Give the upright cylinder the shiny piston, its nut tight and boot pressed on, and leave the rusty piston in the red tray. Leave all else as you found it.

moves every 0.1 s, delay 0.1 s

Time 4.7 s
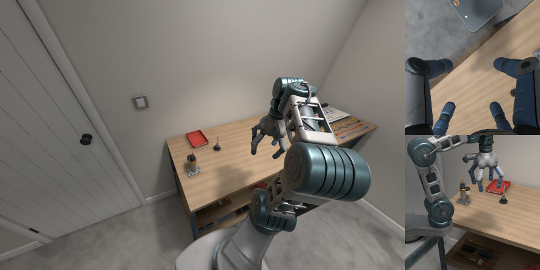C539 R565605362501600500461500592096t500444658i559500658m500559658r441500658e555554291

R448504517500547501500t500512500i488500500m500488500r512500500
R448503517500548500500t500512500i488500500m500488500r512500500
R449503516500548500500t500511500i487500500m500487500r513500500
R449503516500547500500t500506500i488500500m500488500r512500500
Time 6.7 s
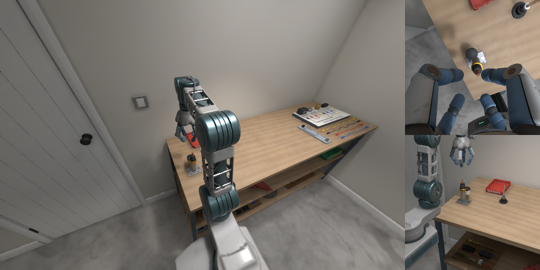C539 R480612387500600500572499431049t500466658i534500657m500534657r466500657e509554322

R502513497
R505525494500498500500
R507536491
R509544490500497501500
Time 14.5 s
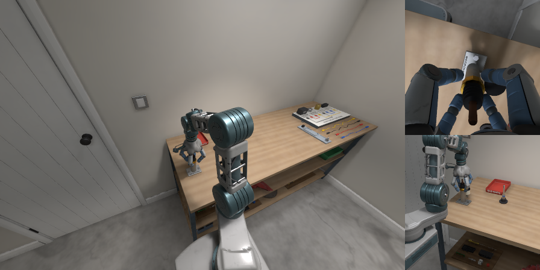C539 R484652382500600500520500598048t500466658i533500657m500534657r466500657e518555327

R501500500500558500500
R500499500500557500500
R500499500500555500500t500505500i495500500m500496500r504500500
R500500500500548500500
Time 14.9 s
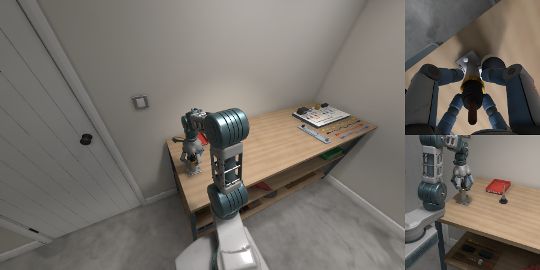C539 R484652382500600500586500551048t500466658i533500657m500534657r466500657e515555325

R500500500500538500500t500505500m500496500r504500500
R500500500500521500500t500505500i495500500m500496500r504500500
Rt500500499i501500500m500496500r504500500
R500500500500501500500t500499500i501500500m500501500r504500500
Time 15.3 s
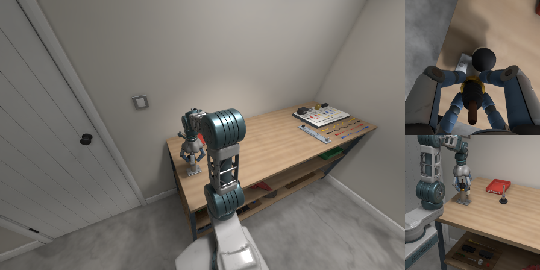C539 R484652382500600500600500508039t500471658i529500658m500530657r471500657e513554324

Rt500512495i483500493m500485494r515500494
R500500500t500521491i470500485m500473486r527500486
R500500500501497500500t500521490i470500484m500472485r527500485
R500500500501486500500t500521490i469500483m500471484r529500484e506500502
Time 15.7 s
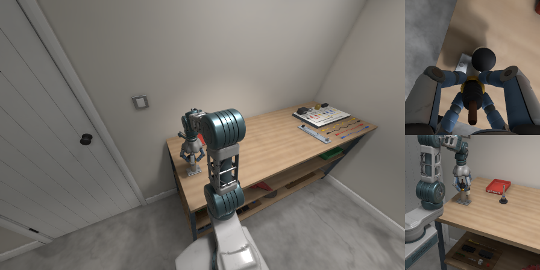C539 R484652382500600500600500508035t500473657i528500657m500527657r473500657e512554324

R501499500500472500500
R501499501500457500500
R501499501500448500500t500523488i466500480m500467481r532500481
R501499501500443500500t500525487i462500477m500464478r536500478
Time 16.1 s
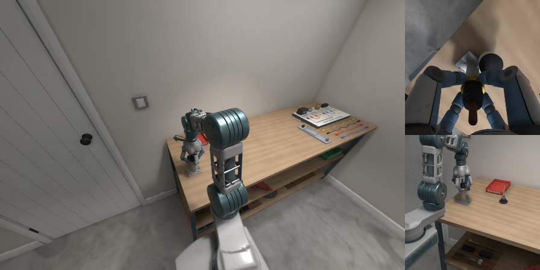C539 R485652382500600500585500552035t500473657i527500657m500527656r474500657e515554325

R501499501500443500500t500528484i459500473m500460474r539500474
R501499501500443500500
R501499502500443500500
R501499502500442500500t500528485
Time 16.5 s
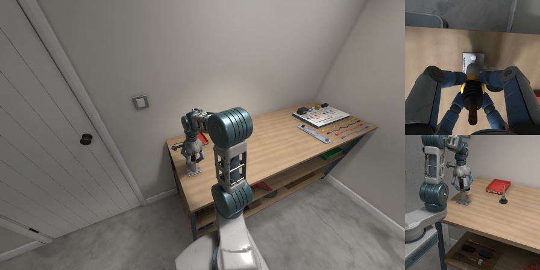C539 R485652382500600500519500598034t500474656i527500657m500527656r474500657e518555327

R501499502500442500500
R501499502500443500500
R500499502500443500500
R500499502500443500500
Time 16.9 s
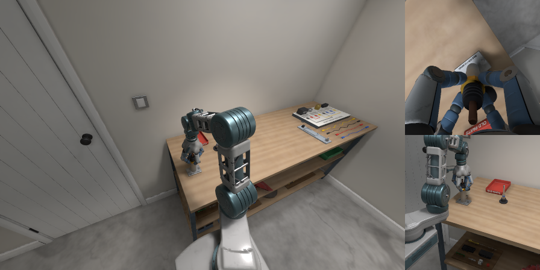C539 R485652382500600500440500580034t500474656i527500657m500527656r474500656e520555328

R500499502500443500500
R500499502500443500500
R500499502500442500500
R499499501501442500500
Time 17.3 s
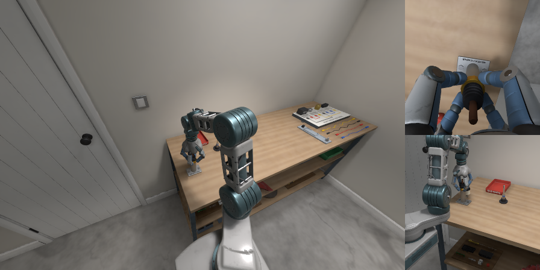C539 R484652383500600499400500509034t500474656i527500657m500527656r474500656e522556329

R499499501501443501500
R499499501500443500500
R499499501500442500500
R499499500500442500500
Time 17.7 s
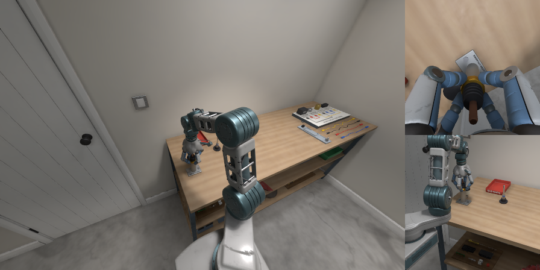C539 R484652382500600500427500432034t500474656i527500657m500527656r474500656e523557330

R499499500501444501500
R499499500500452500500
R499499500500462500500t500521490i468500482m500469483r530500483
R499499500500478500500t500507497i488500495m500489495r511500495
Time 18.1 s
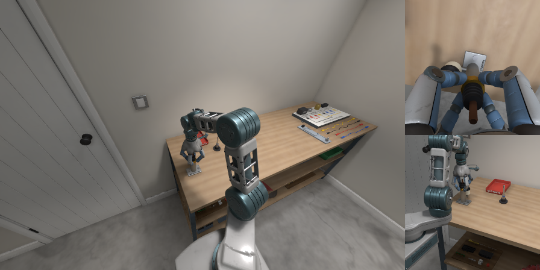C539 R484652382500600500492500400034t500474656i527500657m500527656r474500656e524557330

Rt500499500i501500500m500501500r499500500
Rt500497500i503500500m500503500r497500500
Rt500496500i504500500m500504500r496500500
hold
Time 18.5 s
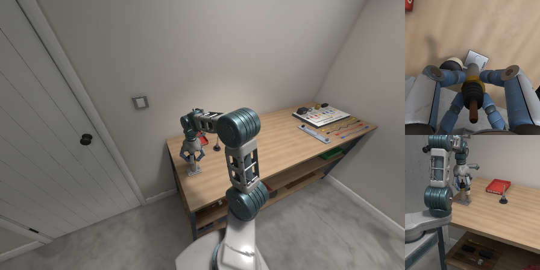C539 R484652382500600500505500400040t500471657i531500657m500530657r471500657e525557330

Rm500501500
hold
Rt500499500m500501500r498500500
Rt500498500i501500500
R501500500m500502500
Rt500499501r498500501
Rt500499501i501500500m500501501
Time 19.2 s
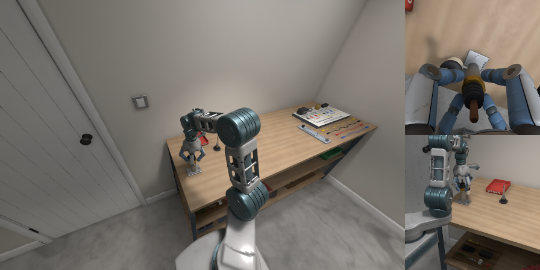C539 R484652382500600500505500400047t500467657i533500657m500533657r467500657e525557330

R500500500500502500500
R500500500500514500500
R500500500500528500500
R500500500500542500500e501501500
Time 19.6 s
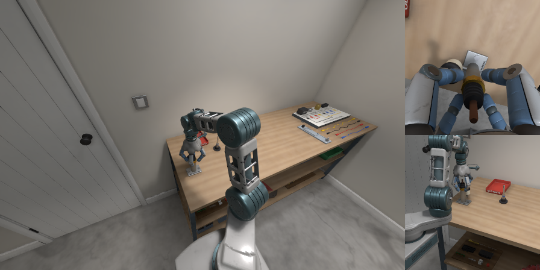C539 R484652382500600500491500400049t500466658i534500657m500534658r466500658e524557330

R500500500500552500500
R501500500500557500500
R500500500500558500500
R499500500500557500500
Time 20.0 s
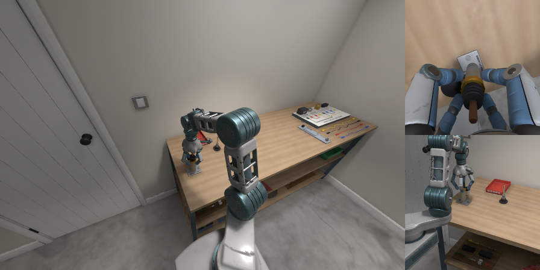C539 R484652382500600500426500433049t500466658i534500657m500534658r466500658e524557330

R500500499500557500500
R500500499500558500500
R500500500500558500500
R500500500500557500500
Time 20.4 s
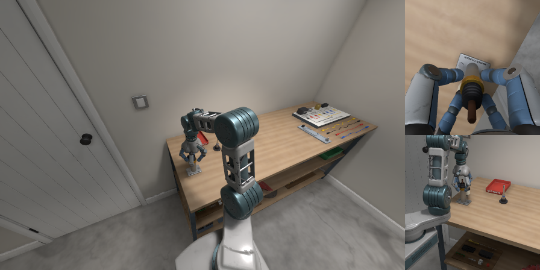C539 R484652382500600500401500511049t500466658i534500657m500534658r466500658e523556329

R500500500500557500500
R500500500500557500500
R500500500500557500500
R500500500500558500500
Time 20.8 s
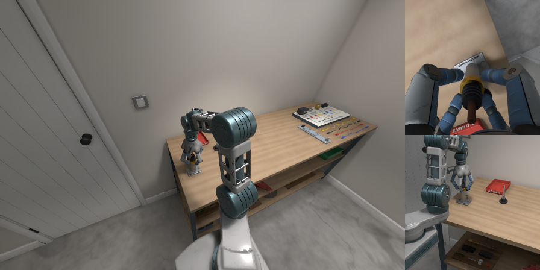C539 R484652382500600500441500581049t500466658i534500657m500534658r466500658e520555328

R501500500500558500500e498499499
R500500500500557500500
R501500500500557501500
R500500500500557501500
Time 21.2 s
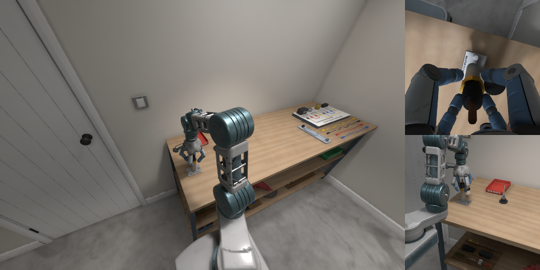C539 R484652382500600500521500598049t500466658i534500657m500534658r466500658e518555327

R500500500500558500500
R500500500500558500500
R499500500500556500500t500505500i495500500m500494500r505500500
R500500500500548500500
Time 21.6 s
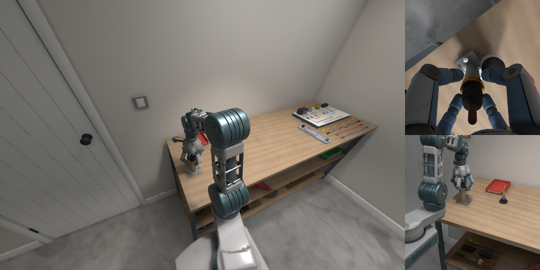C539 R484652382500600500587500550048t500466658i534500657m500534658r466500658e516555325

R501500500500537500500t500506500i495500500m500494500r506500500
R500500500500521500500t500506500i495500500r506500500
Rt500501500i495500500m500499499r501500500
Rt500506497i491500496m500489495r509500496
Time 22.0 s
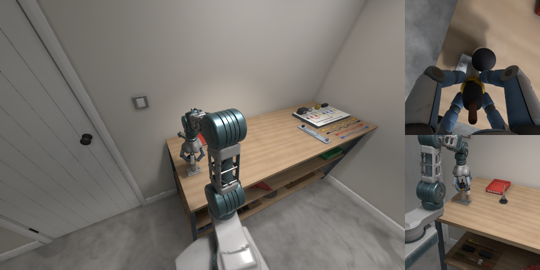C539 R484652382500600500600500507039t500472658i529500658m500530658r471500658e513554324

Rt500517491i475500487m500471486r526500487
R500500500500498500500t500521489i469500482m500466481r532500482
R500499500500486500500m500467482
R500499500500471500500t500520490i470500483m500467481r531500482
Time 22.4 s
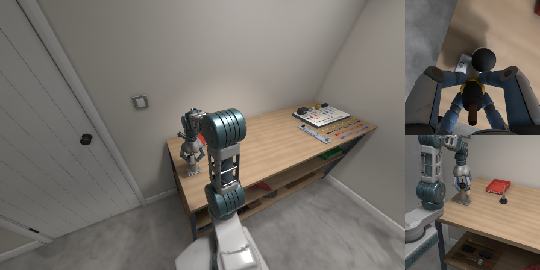C539 R484652382500600500599500510035t500474657i527500657m500528657r473500657e513554324

R501499500500457500500i469500483m500466481r532500482
R501499500500448500500t500523488i465500479m500462477r536500478
R501499500500444500500t500526486i462500476m500459474r539500475
R501499500500443500500t500527485i460500474m500458472r541500473
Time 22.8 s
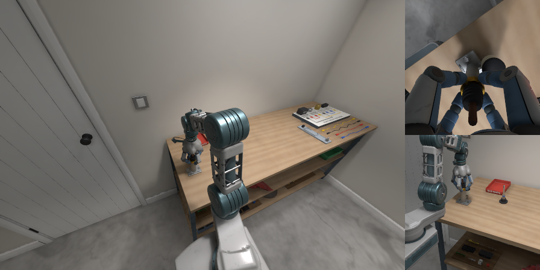C539 R484652382500600500573500568034t500474656i527500657m500527657r473500657e515555325

R501499500500442500500
R502499500500442500500e511502504
R502499500499443500500
R502499500499443500500
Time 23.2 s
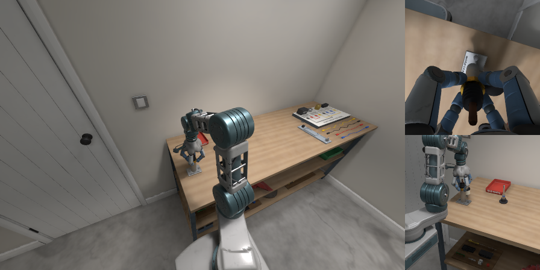C539 R485652382500600501498499600034t500474656i527500657m500527657r474500657e519555327

R502499500500443500500
R502499500500442500500
R502499500500442500500
R501499501500443500500
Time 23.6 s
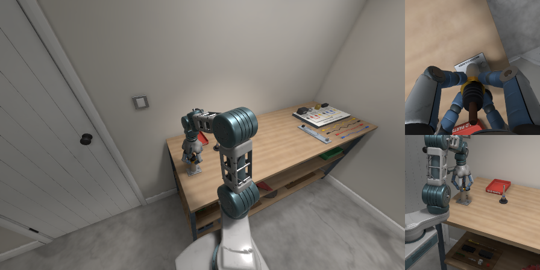C539 R485652382500600500424500565034t500474656i527500657m500527657r474500657e521555328

R501499501500443500500
R501499501500443499500
R501499501500443499500
R501499501500443500500
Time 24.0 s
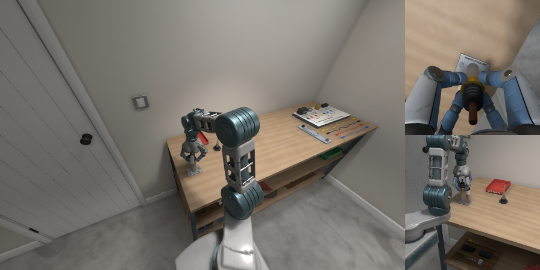C539 R485652382500600500401500488034t500474656i527500657m500527657r474500657e523556329

R501499501500442500500i460501473r540501473
R501499501500442500500
R500499501500443500500
R500499501501444500500
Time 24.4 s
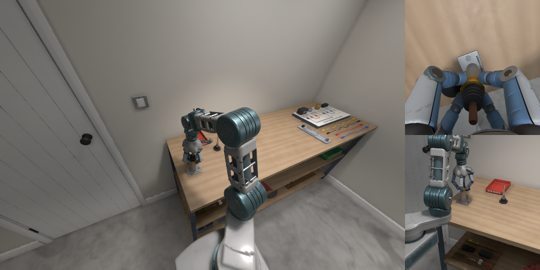C539 R485652382500600499443499418034t500474656i527500657m500527657r473500657e524557330

R500499500501452500500t500526486i460501473m500457472r540501473
R500499500501463500500t500520490i468501482m500466481r532501482
R501499500500478500500t500507497i489500495m500488495r512500495
R501498500t500499500i501500500m500501500r499500500
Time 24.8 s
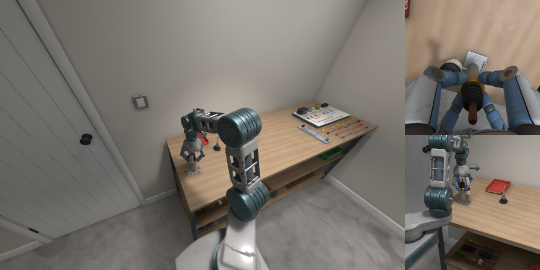C539 R484652382500600500502500400034t500474656i527500657m500527657r473500657e525557330

Rt500497500i503500500m500503500r497500500
Rt500496500i504500500m500504500r496500500
hold
hold
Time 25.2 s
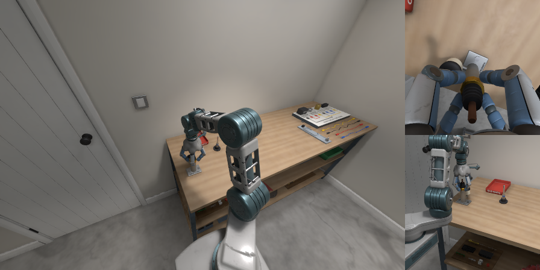C539 R485651382500600500505500400042t500470657i530500657m500531658r469500657e525557330

Rt500499500m500502500r499500500
Rt500498500i502500500r498500500
Rt500498501
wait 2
R500500500500514500500t500499500
R499500500500529500500
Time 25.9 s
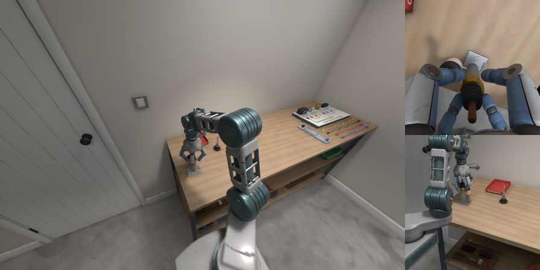C539 R485651382500600500505500400048t500467658i533500657m500534658r466500657e525557330

R499500500500543500500
R500500500500552500500
R500500500500557500500
R500500500500558500500e499500500
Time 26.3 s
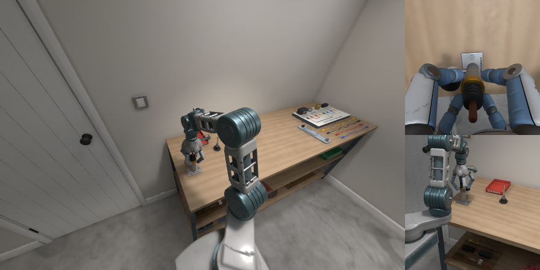C539 R484651382500600500450500413049t500466657i533500657m500534658r466500657e524557330

R500500500500558500500
R501499500500557500500
R500500500499557500500
R499500500499557500500
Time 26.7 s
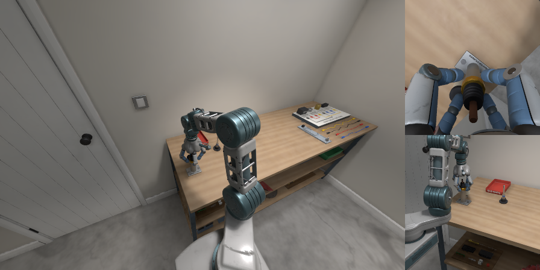C539 R484651382500600500402500479049t500466657i533500657m500534658r466500657e523556329

R500500500500558500500
R500500499500558500500
R500499500500557500500
R500500500500557500500
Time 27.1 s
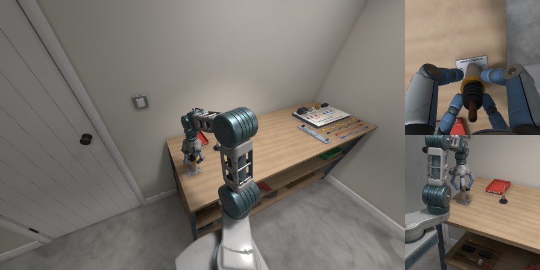C539 R484651382500600500419500559049t500466657i533500657m500534658r466500657e521556328

R500500500500557500500
R500500500500557500500
R500500500500558500500e497499499
R500500500500558500500
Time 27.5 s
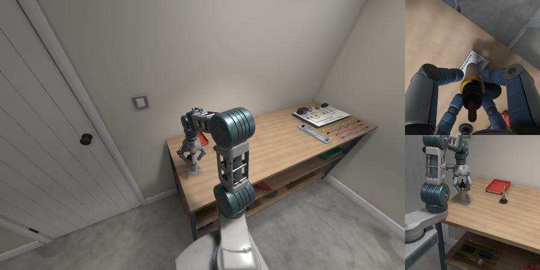C539 R484651382500600500489500599049t500466657i533500657m500534658r466500657e519555327

R501499500500557500500
R500499500500557500500
R500500499500557500500
R500500500500556500500t500505500i496500501m500495500r505500500
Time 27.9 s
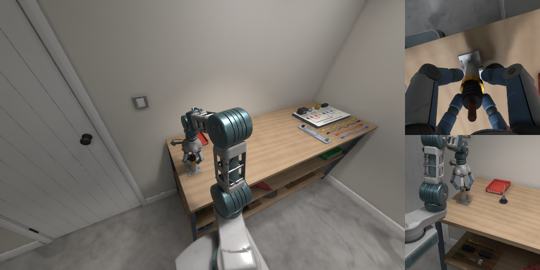C539 R484651382500600500567500575049t500466657i533500657m500534658r466500657e517555326

R500500500500548500500
R500500500500538500500t500505500i496500500m500495500r505500500
R500500500500521500500t500505500i495500500m500495500r505500500
R500500500500508500500t500501500i494500500m500499500r501500500
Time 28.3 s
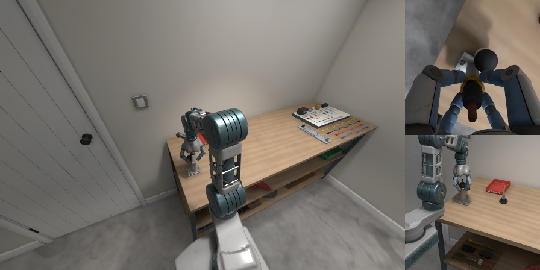C539 R484651382500600500599500514040t500470658i530500658m500530658r470500658e514554324

Rt500501499i499500499m500498499r502500499
Rt500511495i483500492m500482492r518500492
R500500500500497500500t500521490i470500483m500468483r532500483
R500499500500485500500t500521490i469500483m500468483r532500483
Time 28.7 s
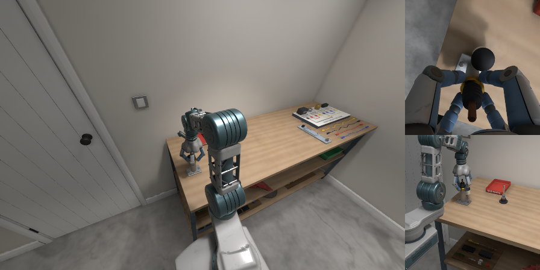C539 R484651382500600500600500507037t500472657i528500657m500528657r472500657e513554324

R500499500500471500500m500468482r531500483
R500499500500457500500t500520490i469500483r532500482
R499498500500448500500t500523488i465500479m500464478r535500479
R499498499500444500500t500526486i462500476m500461475r539500475
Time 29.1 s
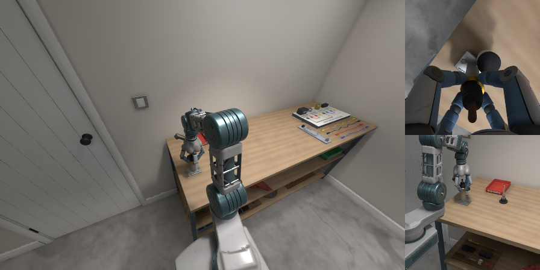C539 R484651382500600500590500543035t500473656i527500657m500527657r473500657e515554325

R499498499500443501500t500527485i460500473m500459472r541500473
R499498499500442501500
R499498499500442500500
R499498499500442500500i460500474
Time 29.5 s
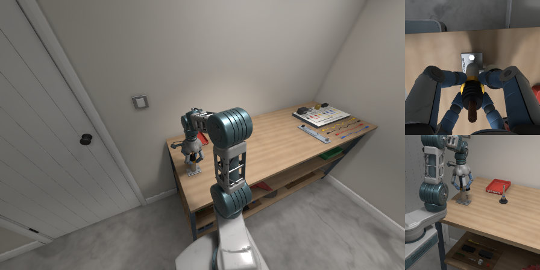C539 R484651382500600500529500596034t500474656i526500657m500527657r473500657e517555326

R499497499499442500500e510502504
R499497499499442500500
R499497498500442501500
R499497498500443501500
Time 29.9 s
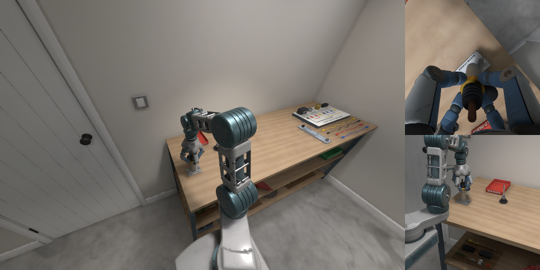C539 R484651382500600500448500586034t500474656i526500657m500527657r473500657e520555327

R500497498500443500500
R500497498500442499500
R500497498500442500500
R500497498499442500500
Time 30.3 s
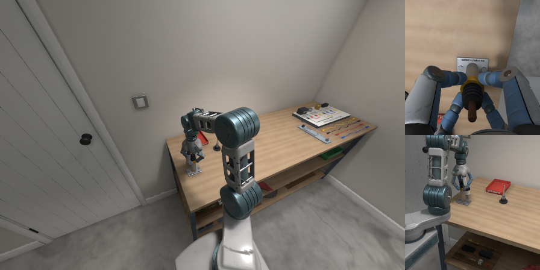C539 R484651382500600500402500519034t500474656i526500657m500527657r473500657e523556328

R500497498500442500500
R500496498500442500500
R500496498500443500500
R501496499500443499500
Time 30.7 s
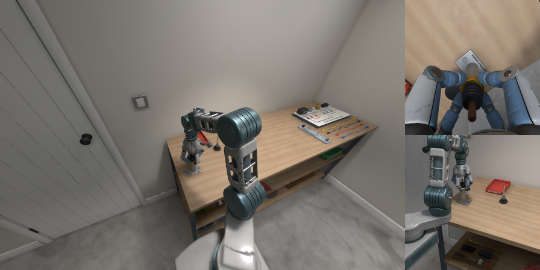C539 R484651382500600500420500440034t500473656i526500657m500527657r473500657e525556329

R501496499500444500500
R501499499500452500500
R501500500500463500500
R501500500500479500500
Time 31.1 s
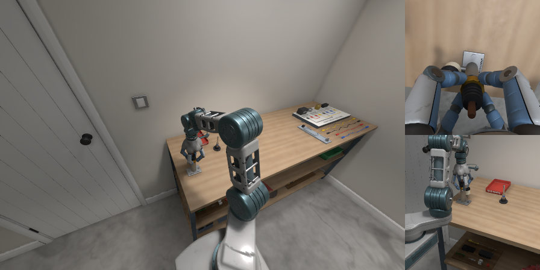C539 R485650382500600500486500401034t500474656i526500657m500527657r473500657e526557329

R501500500500492500500
hold
hold
R500493500500503500500t500526486m499459472r541500472
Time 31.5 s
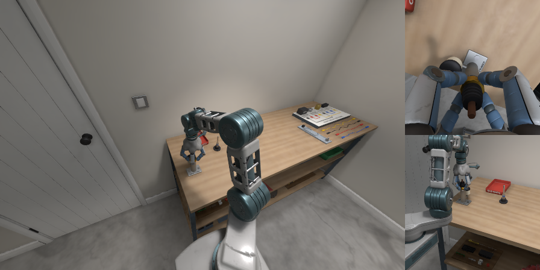C539 R485650382500600500506500400034t500474656i526500657m500527657r473500657e526557329

R500484501500506500500
R500470501500511500500
R500459500500515500500
R504454499500517500500
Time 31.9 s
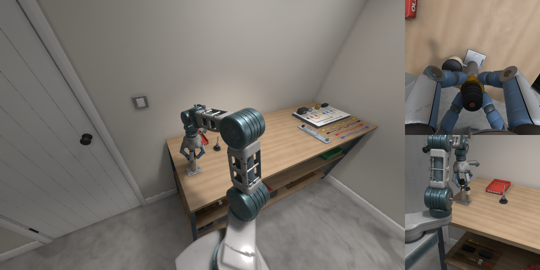C539 R485643382500600500497500400034t500474656i526500657m500527657r473500657e527556328

R510459497500517500500
R524475492499511499500
R539491487499505499500
R549502483500503500500
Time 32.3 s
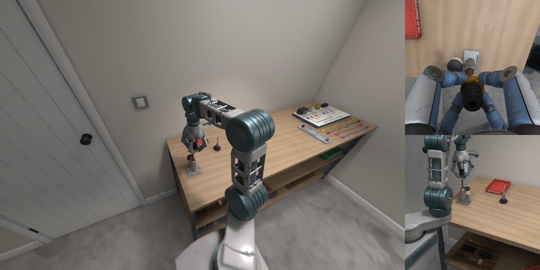C539 R490627381500600500475500403034t500474656i526500657m500527657r473500657e532554322

R550509483
R545521484500502500500
R537533487499502500500
R524543492499503499500
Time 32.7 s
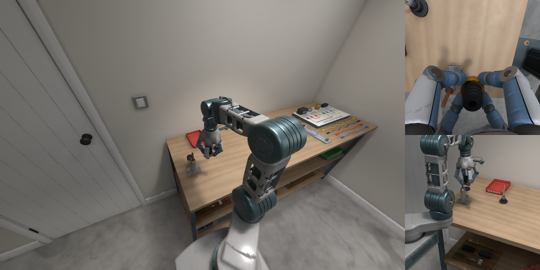C539 R509632374499600501472500404034t500474656i526500657m500527657r473500657e544553312

R512550496500503499500
R504554499
R501554499500502500500
R500550500e491506527
